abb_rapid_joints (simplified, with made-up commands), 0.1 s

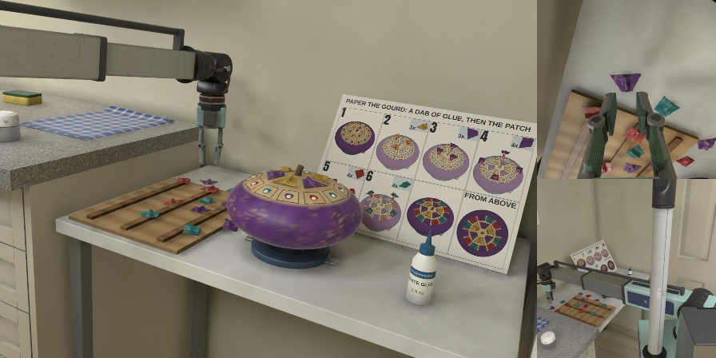R joints -56 86 240 237 -1 -86 -34, 570 776 867, 1 -1 -100, 100 1 1, 24. Torso joints 673. Base. Camera 683 -514 1215, 3 96 -29, 100 -1 8
MoveAbsJ [-56.3,85.8,239.9,237.0,-0.8,-85.9,-34.0], v10, fine, tool0;
g_MoveTo 24.0;
Set_torso [673.2];
Set_base [0.0,0.0,0.0];

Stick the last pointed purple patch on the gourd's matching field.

MoveAbsJ [-56.2,85.3,239.5,236.6,-0.5,-85.1,-34.6], v20, fine, tool0;
Set_base [-0.1,0.1,0.0];
